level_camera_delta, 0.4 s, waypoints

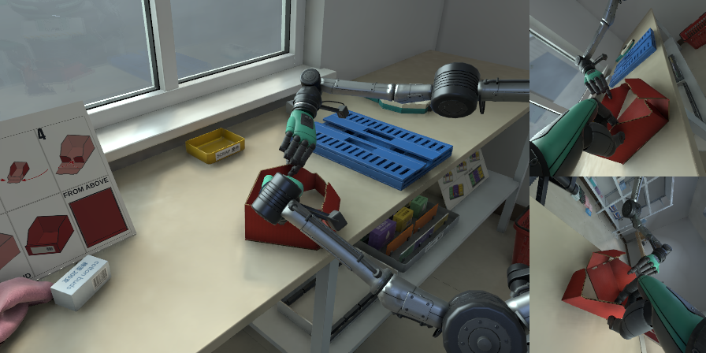R 62 536 932, -43 87 -22, 16 -16 -97, 10, tips 15 28 124, 15 64 126, 6 43 74, -10 41 66, -21 39 59. L 37 537 739, -15 92 36, -31 30 -90, 0, tips 16 -42 122, 17 -54 123, 7 -45 63, -10 -43 56, -22 -41 51. Base. Camera 1410, 0 51 86, 100 0 0

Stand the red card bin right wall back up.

R500501501500500500490t500507500i501490500m500500501r500500500l501499500 L500505500499500499500t503482492i506527484m500500501r500500500l500500500
